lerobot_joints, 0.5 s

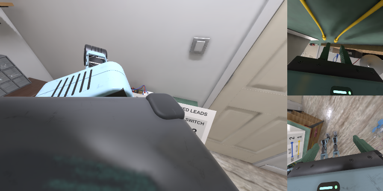R joints -15 147 45 116 -49 70 -124, 390 -187 361, 0 0 -100, 0 -100 0, 110. L joints 29 98 -125 104 -90 -78 -5, 65 589 36, 82 6 -57, -8 100 -1, 32. Torso joints 480. Base. Head 72 42. Camera 87 80 609, 23 71 -67, 95 -31 0
{"right_j1.pos": -15.3, "right_j2.pos": 146.7, "right_j3.pos": 45.1, "right_j4.pos": 116.1, "right_j5.pos": -48.5, "right_j6.pos": 69.7, "right_j7.pos": -124.4, "right_grip.pos": 100, "left_j1.pos": 28.7, "left_j2.pos": 98.1, "left_j3.pos": -125.4, "left_j4.pos": 103.6, "left_j5.pos": -89.9, "left_j6.pos": -77.8, "left_j7.pos": -4.8, "left_grip.pos": 29, "t1.pos": 480.0, "forward.pos": 0.0, "left.pos": 0.0, "turn_left.pos": 0.0, "pan.pos": 72.0, "tilt.pos": 41.9}

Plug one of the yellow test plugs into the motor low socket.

{"right_j1.pos": -15.5, "right_j2.pos": 147.0, "right_j3.pos": 45.2, "right_j4.pos": 115.9, "right_j5.pos": -48.5, "right_j6.pos": 69.6, "right_j7.pos": -124.3, "right_grip.pos": 100, "left_j1.pos": 29.3, "left_j2.pos": 94.2, "left_j3.pos": -124.1, "left_j4.pos": 100.3, "left_j5.pos": -87.2, "left_j6.pos": -76.4, "left_j7.pos": -4.9, "left_grip.pos": 29, "t1.pos": 480.2, "forward.pos": 0.1, "left.pos": -0.1, "turn_left.pos": 0.0, "pan.pos": 71.9, "tilt.pos": 41.9}
